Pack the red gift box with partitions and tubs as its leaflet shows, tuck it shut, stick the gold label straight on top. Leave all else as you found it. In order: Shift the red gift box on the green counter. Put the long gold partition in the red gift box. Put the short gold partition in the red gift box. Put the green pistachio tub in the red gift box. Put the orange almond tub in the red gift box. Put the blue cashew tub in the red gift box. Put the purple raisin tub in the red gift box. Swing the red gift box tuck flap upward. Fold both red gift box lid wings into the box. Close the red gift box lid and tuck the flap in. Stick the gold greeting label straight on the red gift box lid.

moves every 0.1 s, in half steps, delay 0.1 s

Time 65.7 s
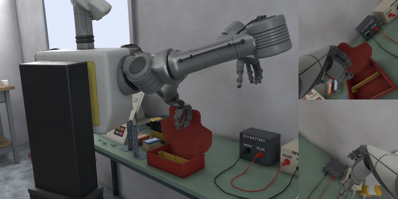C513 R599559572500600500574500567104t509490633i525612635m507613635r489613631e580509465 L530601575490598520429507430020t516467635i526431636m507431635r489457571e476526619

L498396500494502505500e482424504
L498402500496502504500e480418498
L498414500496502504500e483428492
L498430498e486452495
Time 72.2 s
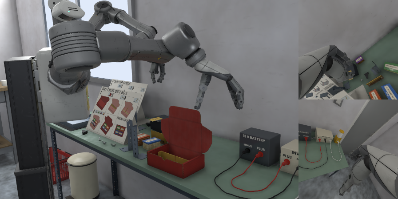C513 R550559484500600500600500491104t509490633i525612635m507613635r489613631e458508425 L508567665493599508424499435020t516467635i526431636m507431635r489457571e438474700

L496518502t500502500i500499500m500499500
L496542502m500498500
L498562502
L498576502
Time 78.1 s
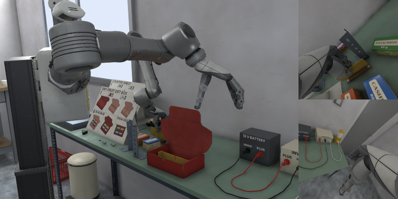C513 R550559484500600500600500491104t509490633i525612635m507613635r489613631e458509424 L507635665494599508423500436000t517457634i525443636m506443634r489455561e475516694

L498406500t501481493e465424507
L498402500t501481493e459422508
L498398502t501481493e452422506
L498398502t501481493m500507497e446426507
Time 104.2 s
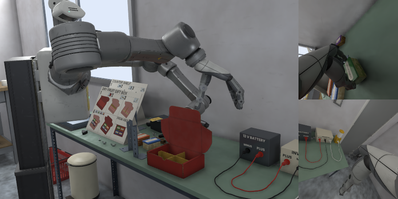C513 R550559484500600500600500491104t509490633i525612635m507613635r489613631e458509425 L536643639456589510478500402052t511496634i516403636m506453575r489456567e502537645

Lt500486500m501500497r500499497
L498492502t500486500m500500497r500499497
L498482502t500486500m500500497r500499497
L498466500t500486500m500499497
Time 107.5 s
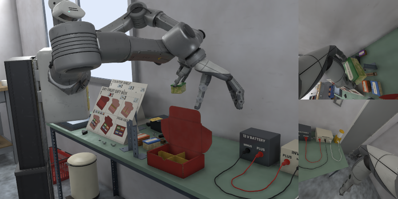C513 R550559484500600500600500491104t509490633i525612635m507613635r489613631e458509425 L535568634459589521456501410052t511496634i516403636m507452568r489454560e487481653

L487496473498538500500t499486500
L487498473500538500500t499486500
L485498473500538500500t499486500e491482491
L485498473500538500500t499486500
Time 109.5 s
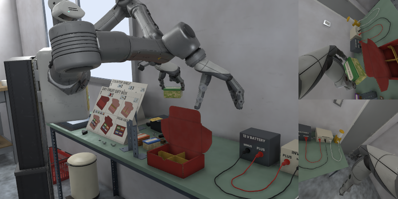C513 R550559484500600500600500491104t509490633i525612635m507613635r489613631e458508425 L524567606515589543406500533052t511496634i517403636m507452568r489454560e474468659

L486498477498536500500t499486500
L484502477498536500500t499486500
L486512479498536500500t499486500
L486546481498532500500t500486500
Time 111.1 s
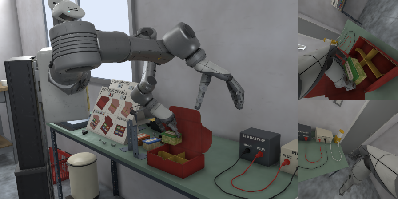C513 R550559484500600500600500491104t509490633i525612635m507613635r489613631e458508425 L520620596533589531432500573052t511496634i517403636m507452568r489454560e496513661

Lt500486500
Lt500486500
Lt500486500
L498500500t500486500
L500516504500500498500t500486500
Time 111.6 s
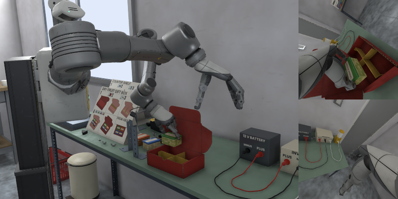C513 R550559484500600500600500491104t509490633i525612635m507613635r489613631e458508425 L520621596533589531432500573052t511496634i517403636m507452568r489454560e496514661

L501532506t501486500
L501544506502500498500t501486500
L499552506t501487500
L498550504t501487500
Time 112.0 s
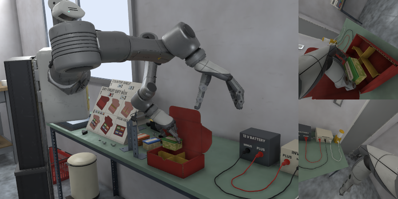C513 R550559484500600500600500491104t509490633i525612635m507613635r489613631e458508425 L520627596534589532432500573052t511496634i517403636m507452568r489454560e497520661

L498542500500502498500t501486500
L496528500t501486500
L496516502t501486500
Lt501487500
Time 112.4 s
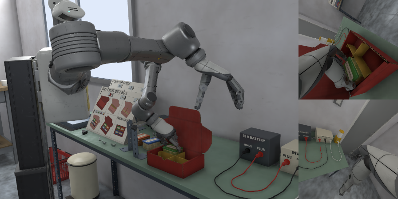C513 R550559484500600500600500491104t509490633i525612635m507613635r489613631e458508425 L521637597535588532432501573052t511496634i517403636m507452568r489454560e498529660

Lt501487500
Lt501487500
Lt501487500
Lt501490500i500510500
Lt500497500i500503500
Lt500501500i500499500
hold
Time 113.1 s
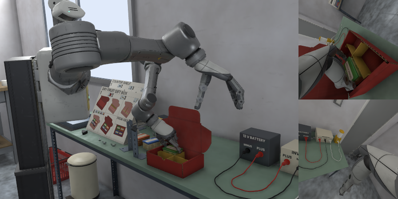C513 R550559484500600500600500491104t509490633i525612635m507613635r489613631e458508425 L521638597535588532432501574053t511496634i517402635m507452568r489454560e498530660

Lt500501500
Lt500501500i500499500
Lt500502500i500497500m500501504r500501503
hold
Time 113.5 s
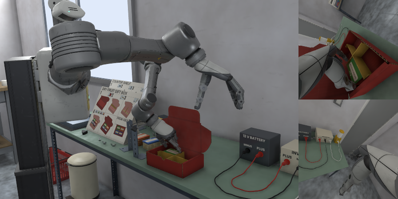C513 R550559484500600500600500491104t509490633i525612635m507613635r489613631e458508425 L521638597535588532432501573055t511497634i517401636m507452568r489454560e498530660

Li500499500
Lt500502500
hold
hold
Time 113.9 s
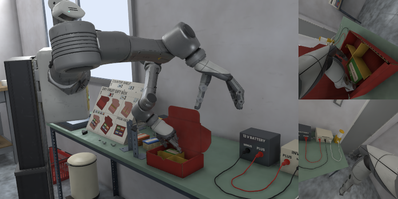C513 R550559484500600500600500491104t509490633i525612635m507613635r489613631e458508425 L521638597535588532432501573057t511499634i517399636m507453572r489455563e498530660

hold
Lt500502500
L496494500
L496482500
L498466502
L498450502t500499500m500500503r500501503
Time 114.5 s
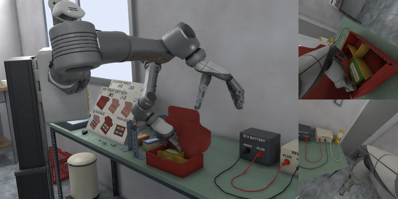C513 R550559484500600500600500491104t509490633i525612635m507613635r489613631e458508425 L521635597535588532432501574058t510500634i517399636m507453572r489455563e498529660

L498434500m500500505r500501505
L498418500m500500506r500501506
L498410500i499499500m500500505r500501505
L498406500
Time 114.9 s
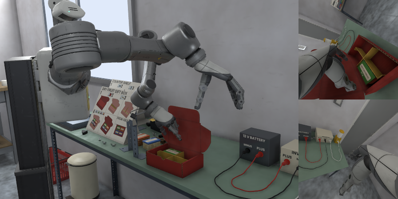C513 R550559484500600500600500491104t509490633i525612635m507613635r489613631e458508425 L521620597535588531432501574057t510499634i517399636m507453578r489456569e496516662

L498404500500498502500r500500502
L498404500r500500501
L498404500498500502500
L498404500e454410504
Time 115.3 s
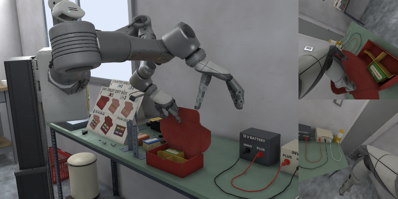C513 R550559484500600500600500491104t509490633i525612635m507613635r489613631e458508425 L521599596535588532432501573058t510499634i516398636m507453580r489456571e490497663

L498404500
L498406500m500500501
L498414500
L500426502
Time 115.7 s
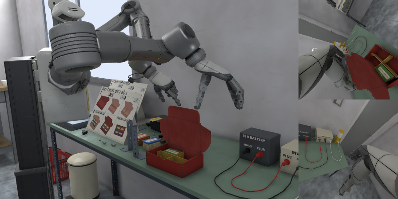C513 R550559484500600500600500491104t509490633i525612635m507613635r489613631e458509425 L520579596535589531432501573058t510499634i516398636m507453580r489457571e480478665

L500444502498498502500
L498460502
L498476502
hold
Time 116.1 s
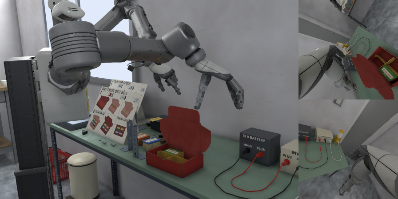C513 R550559484500600500600500491104t509490633i525612635m507613635r489613631e458509425 L521568596533589530431501573058t510499634i516398636m507453580r489457571e472469666

hold
L496498500
hold
hold
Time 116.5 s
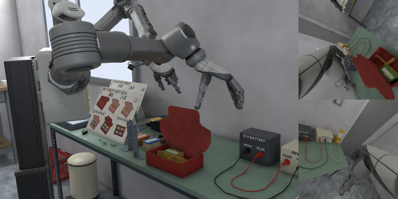C513 R550559484500600500600500491104t509490633i525612635m507613635r489613631e458509425 L521567596533589531431501573058t510499634i516398636m507453580r489457571e471469666

hold
hold
L496502504
hold
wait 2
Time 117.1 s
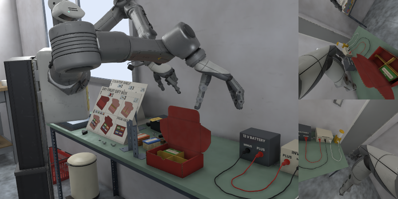C513 R550559484500600500600500491104t509490633i525612635m507613635r489613631e458509425 L521568596533589531431501573058t510499634i516398636m507453580r489457571e471469667

L496498500
L492502499498500504500e501496494
L486508497495496509500
L477514494489492513500
L469520491486490519500
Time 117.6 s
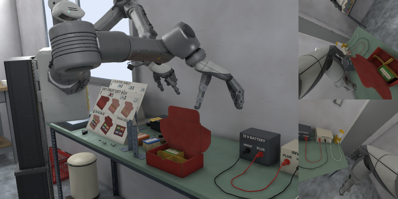C513 R550559484500600500600500491104t509490633i525612635m507613635r489613631e458508425 L519569596530591529431500572058t510499634i516398636m507453580r489457571e471468666

L461524488480486524500
L452524482477482530500e511520511
L445524475471478537500e511522511
L441522467468474541500e513530515
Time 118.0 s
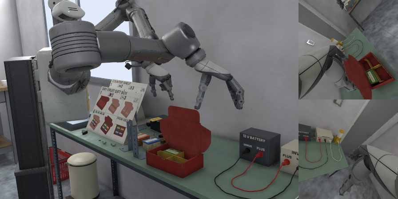C513 R550559484500600500600500491104t509490633i525612635m507613635r489613631e458508425 L510574592510598519424496565058t510499634i516398636m507453580r489457571e473472669

L436518462464470545500e514538523
L436508458460464550500e513542527
L439498451457460554500e513546529
L447488445455454558500e515550531
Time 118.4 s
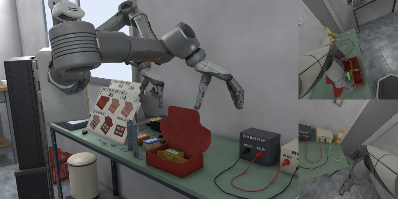C513 R550559484500600500600500491104t509490633i525612635m507613635r489613631e458509425 L496578583476597492414483548058t510499634i516398636m507453580r489457571e475479672

L458476442452448565500e513554531
L475464442452444567500e511556533
L495452444452440567500e509558535
L517444450452438567500e507556533
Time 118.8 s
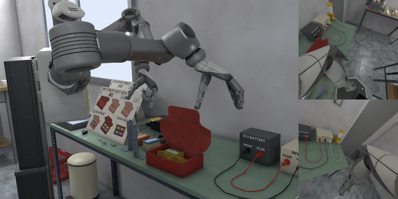C513 R550559484500600500600500491104t509490633i525612635m507613635r489613631e458509425 L486572568448568448415454525058t510499634i516398636m507453580r489457571e478488678

L542440458454436565500e505550530
L567436468455432560500e502540524
L587436480461432554500e499526516
L604440494464432547500e497512510
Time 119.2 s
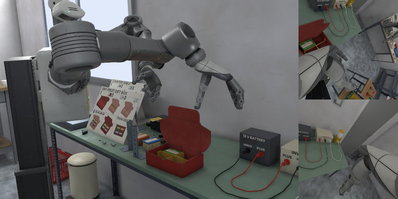C513 R550559484500600500600500491104t509490633i525612635m507613635r489613631e458508425 L495557557461521410437423509058t510499634i516398636m507453580r489457571e479496682

L615444507469432539500
L623452523477432532500
L624460537483432530500e493474491
L621468553486430527500e493470487
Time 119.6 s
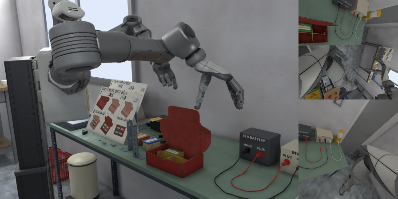C513 R550559484500600500600500491104t509490633i525612635m507613635r489613631e458509425 L522545557507495400461408502058t510499634i516398636m507453580r489457571e478494683

L615486572494428527500e491464487
L604494587498428526500e490462483
L590506600501428528500e490462481
L572516610505428530500e490460479
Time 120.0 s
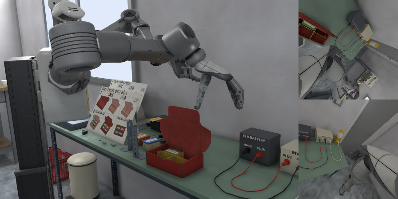C513 R550559484500600500600500491104t509490633i525612635m507613635r489613631e458509425 L550541571555496417483402493058t510499634i516398636m507453580r489457571e475487680

L551524620509430531500e488460479
L528532626511430533500e488462479
L506536634511430537500e486464481
L487540638510432539500e485468485
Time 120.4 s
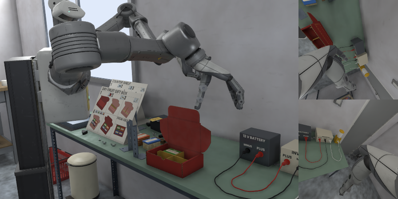C513 R550559484500600500600500491104t509490633i525612635m507613635r489613631e458509425 L563548598587516454511402487058t510499634i516398636m507453580r489457571e472479678

L465542642510434543500e483474494
L445542642510436545500e484480499
L424544636508436547500e482484506
L407542625505438550500e483492510
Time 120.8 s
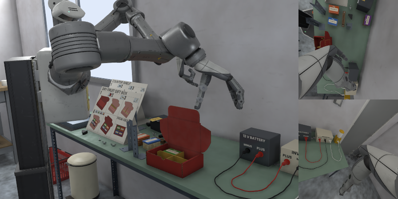C513 R550559484500600500600500491104t509490633i525612635m507613635r489613631e458509425 L557558630589546499546411494058t510499634i516398636m507453580r489457571e467474679

L396536610501442552500e481496516
L390530593497446553500e484500518
L386524575495450553500e486504519
L387516557493456551500e486506519
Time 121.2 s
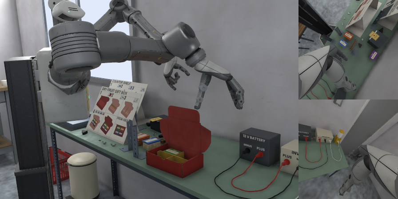C513 R550559484500600500600500491104t509490633i525612635m507613635r489613631e458509425 L535568655560574531572434519058t510499634i516398636m507453580r489457571e461473683

L391508540490462549500e486506517
L398502525490468545500e487506515
L409496514488472541500e489508515
L420490505487476537500e491508515
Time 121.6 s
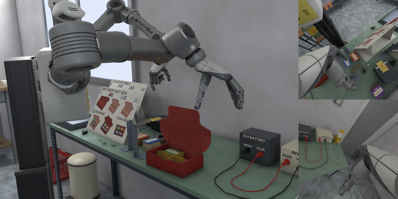C513 R550559484500600500600500491104t509490633i525612635m507613635r489613631e458509425 L510571664521591537582463544058t510499634i516398636m507453580r489457571e456474688

L432488500487480533500e493508513
L442488499486482527500e493506511
L452486498488486523500e495506509
L462486498490490519500e499506506
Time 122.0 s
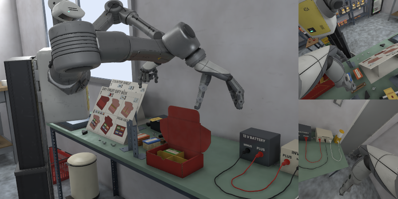C513 R550559484500600500600500491104t509490633i525612635m507613635r489613631e458509425 L494570664494596529580487559058t510499634i516398636m507453580r489457571e453474692

L472490497493492515500
L482494498495496509500
L490496501498498504500
hold
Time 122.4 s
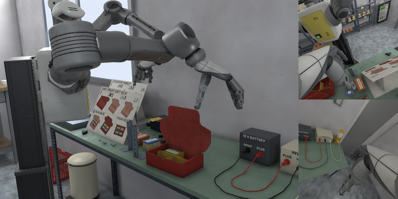C513 R550559484500600500600500491104t509490633i525612635m507613635r489613631e458508425 L488567663482596523577499564058t510499634i516398636m507453580r489457571e452475693

hold
L498520500t499503500i500498500e511520507
L496544500t499506500i500494500e516542521
L496564502498500500500e521560528
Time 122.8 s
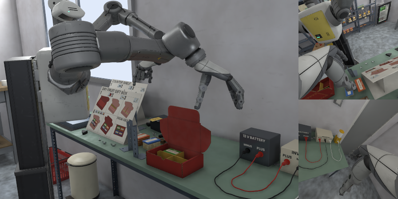C513 R550559484500600500600500491104t509490633i525612635m507613635r489613631e458509425 L488569663481596523577500564059t510500634i516397636m507453580r489457571e452477694

L496578502e524560524
L494592503e533556511
L494600501e538554502
L494604501e542558500
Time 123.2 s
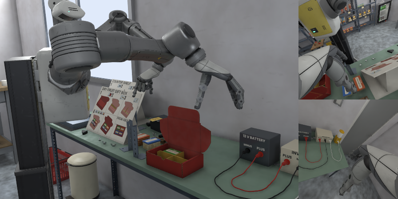C513 R550559484500600500600500491104t509490633i525612635m507613635r489613631e458509425 L487586663480596522577501564067t509505634i516392635m507453580r489457571e458489698

L496602500e540558498
L496598500e538560497
L494592501e534558495
L494576501e528552495
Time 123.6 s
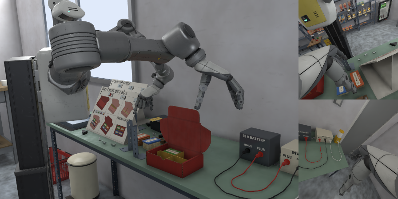C513 R550559484500600500600500491104t509490633i525612635m507613635r489613631e458509424 L487609663480595522577501564067t509505634i516392636m507453580r489457571e467502698

L496560502e520540496
L496540502
L496524500
L496510500
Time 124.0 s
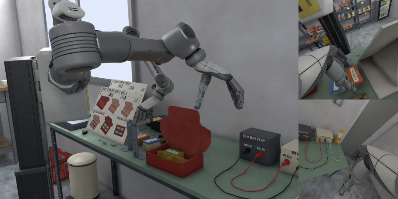C513 R550559484500600500600500491104t509490633i525612635m507613635r489613631e458509424 L486623663481596522577501564067t509505634i516392636m507453580r489457571e471510697

L496502500500498500500
L498500502
hold
L496502500
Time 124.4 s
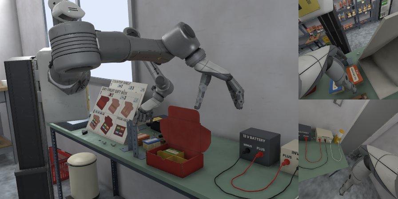C513 R550559484500600500600500491104t509490633i525612635m507613635r489613631e458509424 L486624663480596522576501565067t509505634i516392636m507453580r489457571e471512697

L492514499
L486530497
L482548498e514532495
L480560496e517540492
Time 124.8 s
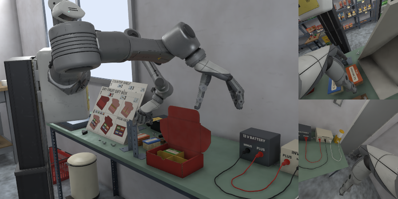C513 R550559484500600500600500491104t509490633i525612635m507613635r489613631e458509424 L485628662480596522576501565067t509505634i516392636m507453580r489457571e472514697

L488556497e514542495
L494548501e512540495
L496534500e508526495
L496520500e509516493
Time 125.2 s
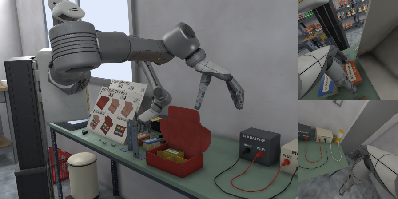C513 R550559484500600500600500491104t509490633i525612635m507613635r489613631e458509425 L483640662480595522576501565067t509505634i516392636m507453580r489457571e475523696

L496510500e504510498
Le498506502
hold
hold
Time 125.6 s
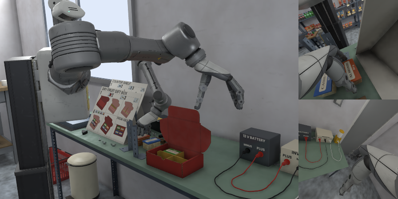C513 R550560484500600500600500491104t509490633i525612635m507613635r489613631e458509424 L482643662480596522576501565067t509505634i516392636m507453580r489457571e476525695

hold
hold
L500498500
hold
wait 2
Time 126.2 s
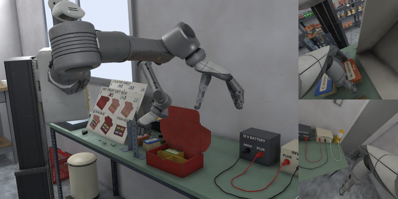C513 R550559484500600500600500491104t509490633i525612635m507613635r489613631e458509424 L483643662480596522576501565067t509505634i516392636m507453580r489457571e476525695

Lt500498500i500503500
Lt501494500i500506500
Lt501492500i500509500
Lt501491500i500509500
Lt499500500i501501500
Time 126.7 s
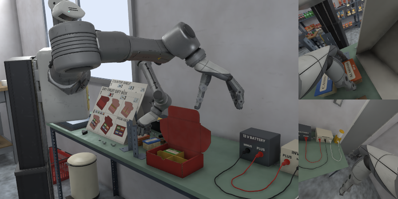C513 R550559484500600500600500491104t509490633i525612635m507613635r489613631e458509424 L483643662480596522576501565055t511498634i516401636m507453580r489457571e476525695

Lt500496500i501505500m500500498r500500499
Lt500489501i501511501m500500496r500500497
Lt500486501i500513501
Lt500487501m500500497r500500497
